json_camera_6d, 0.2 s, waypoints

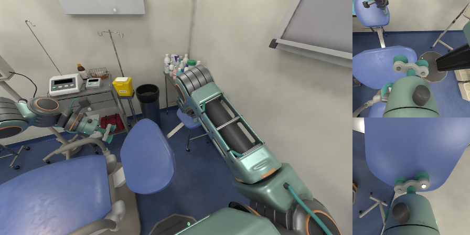R 148 5 837, 42 37 83, 37 -90 21, 0. L -243 62 449, 71 41 58, 10 75 -65, 40. Camera 1473, 1 -73 -69
{"right": {"position": [0.148, 0.005, 0.837], "rotation": [-0.826, -0.221, 0.519, 0.373, -0.904, 0.208], "gripper": 0.000}, "left": {"position": [-0.243, 0.062, 0.449], "rotation": [0.700, -0.520, -0.489, 0.101, 0.751, -0.652], "gripper": 0.040}}

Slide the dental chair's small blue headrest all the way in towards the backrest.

{"right": {"position": [0.118, 0.033, 0.835], "rotation": [-0.833, -0.232, 0.502, 0.375, -0.904, 0.204], "gripper": 0.000}, "left": {"position": [-0.245, 0.063, 0.449], "rotation": [0.700, -0.520, -0.489, 0.102, 0.751, -0.652], "gripper": 0.040}}
